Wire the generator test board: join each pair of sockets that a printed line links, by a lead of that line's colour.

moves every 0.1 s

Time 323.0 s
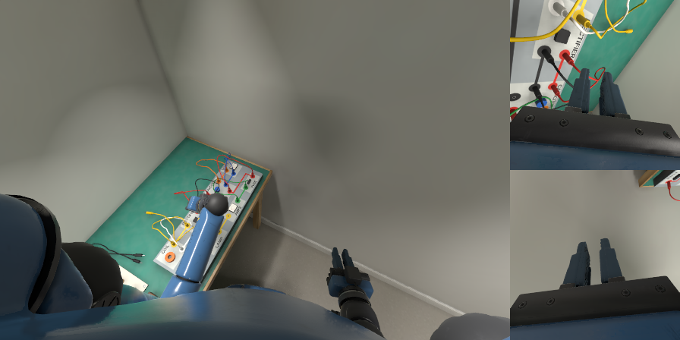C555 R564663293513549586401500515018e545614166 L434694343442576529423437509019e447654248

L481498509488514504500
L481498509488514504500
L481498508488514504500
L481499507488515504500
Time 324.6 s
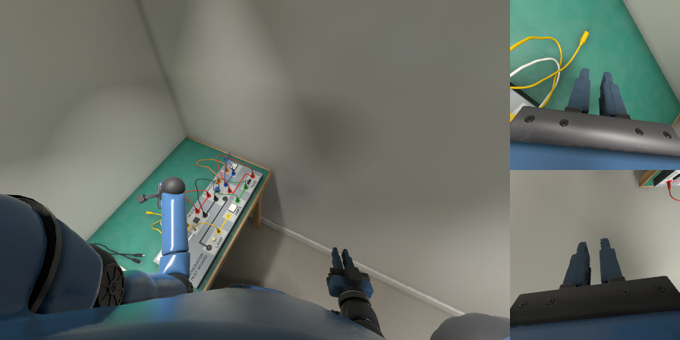C555 R564663293513549586401500515018e545614166 L398700353445582519487469594019e448654264

L477520499488513504500
L477524498488513504500
L477528497487513504500
L478529496488512503500
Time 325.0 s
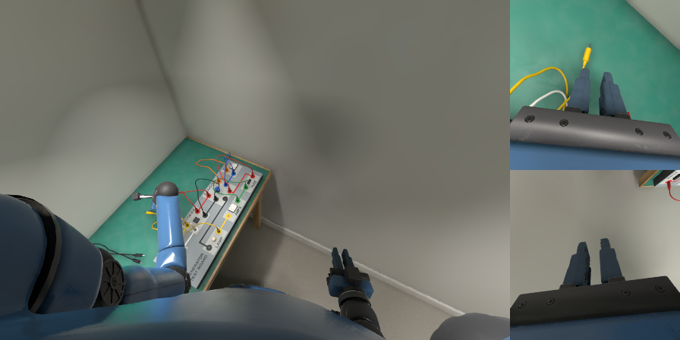C555 R564663293513549586401500515018e545614166 L387712352444582514507488599019e446653268

L481527496490511503500
L485523495492509503500
L489517496494506502500
L495509497497503501500
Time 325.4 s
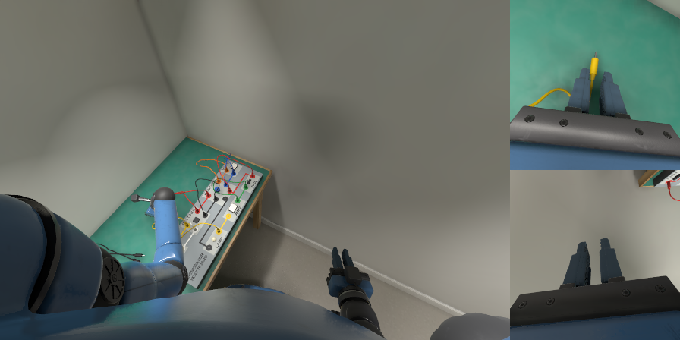C555 R564663293513549586401500515018e545614166 L381721350443581511519500598019e444653272

L499502499
hold
hold
L494505502500498501500
L488511503500497501500
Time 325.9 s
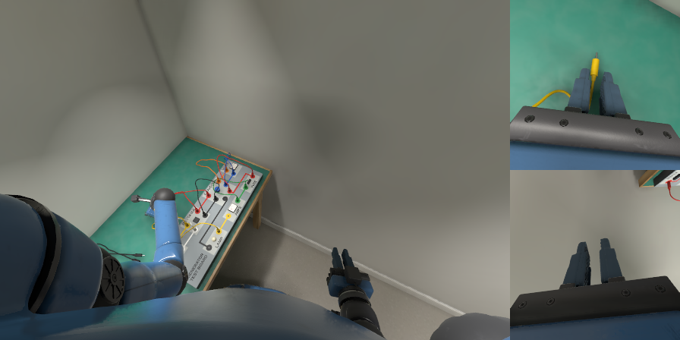C555 R564663293513549586401500515018e545614166 L380722351442581511518500598019e443652273

L488512503500498501500
L491511501
L494507501500499500500
L497504500
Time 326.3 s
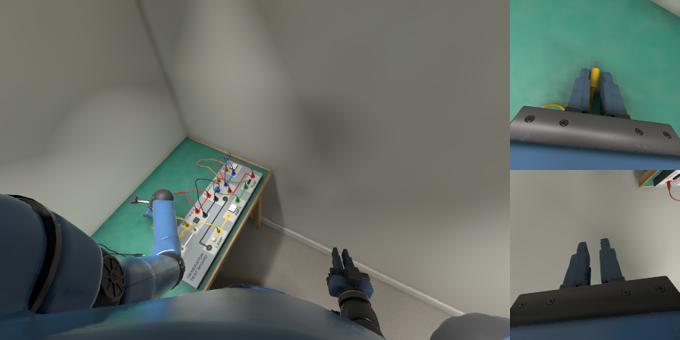C555 R564663293513549586401500515018e545614166 L376727351441580509516500599019e441651277

L498501500
hold
hold
L501500500500500500482
hold
